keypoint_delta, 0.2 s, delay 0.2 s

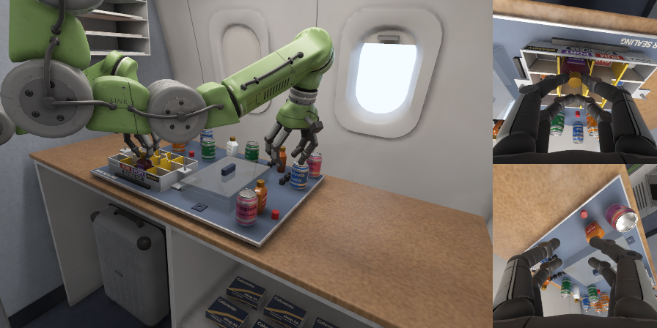R 117 250 669, -7 98 18, -93 0 -37, 44, tips 18 -30 147, 18 30 146, -18 30 146, -18 -30 146. L -291 316 831, 12 96 24, -89 0 46, 16, tips 18 16 147, 18 -16 147, -18 -6 145, -18 6 146. Base. Camera 435, 2 38 93, 100 -5 0

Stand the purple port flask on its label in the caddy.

R446516503482496507509496520t500504500i500495500m500495500r500505500 L498499500495501503506501498t500504500i500497499m500497500r500503500 B500500500
